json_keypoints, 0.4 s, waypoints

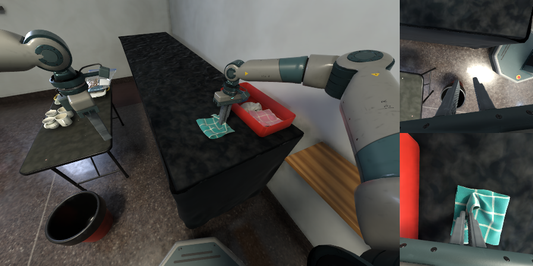R 682 -179 29, -2 9 -100, -31 94 9, 9. L 516 288 162, 0 0 -100, -82 -57 0, 35. Base. Head -6 46. Camera 136 -7 523, 69 -7 -72, -10 -100 0
{"right": {"points": [684.8, -190.4, 148.0, 686.3, -193.0, 27.2, 677.3, -166.0, 29.9]}, "left": {"points": [516.6, 287.8, 281.8, 493.8, 272.3, 161.8, 538.8, 303.6, 161.7]}, "base": [0.0, 0.0, 0.000], "head": [-0.099, 0.799]}

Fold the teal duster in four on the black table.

{"right": {"points": [688.9, -202.7, 145.4, 685.8, -191.6, 25.3, 678.1, -168.5, 30.3]}, "left": {"points": [516.5, 288.1, 281.8, 493.7, 272.5, 161.8, 538.7, 303.8, 161.7]}, "base": [-0.1, 0.0, 0.000]}
